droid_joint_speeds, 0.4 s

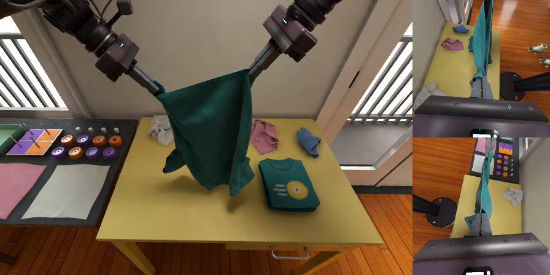R joints 133 34 -114 76 -68 56 43, 563 -109 1320, 3 54 -84, 97 19 16, 2. L joints 125 41 -111 79 -64 53 55, 567 132 1275, 1 -62 -78, -100 -2 1, 2. Torso joints 819. Base. Head 0 45. Camera 139 1 1532, 70 0 -71, 0 -100 0

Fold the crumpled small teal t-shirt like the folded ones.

[0.03, -0.05, -0.04, 0.02, 0.15, 0.04, -0.41, 0.98, -0.32, 0.20, 0.18, 0.18, 0.28, -0.14, 0.12, 1.00, 0.000, 0.000, 0.000, 0.000, 0.00, 0.00]
